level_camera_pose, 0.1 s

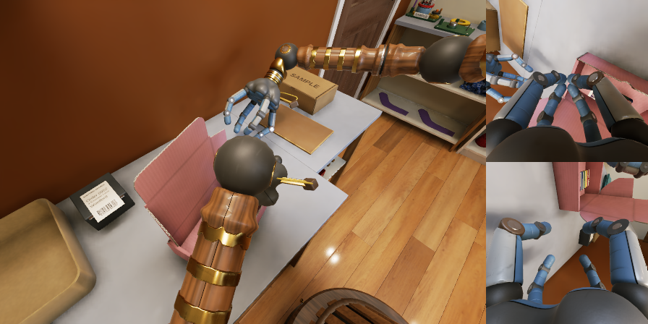R -6 496 552, -53 52 -67, -79 -60 15, 88, tips 0 -54 179, 54 0 179, 0 54 179, -53 0 179. L 33 472 328, 11 85 51, 58 36 -73, 9, tips 0 15 179, 15 0 179, 0 -14 179, -15 0 179. Base. Camera 623, -1 77 64, 100 1 0
R499624388447552433421440515088t500500500i500500500m500500500r500500500 L508618332511585551558536427009t500500500i500500500m500500500r500500500 B500500500

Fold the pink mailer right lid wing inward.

R489628389447553434421440516088 L510621338509586550560535428010i500500501
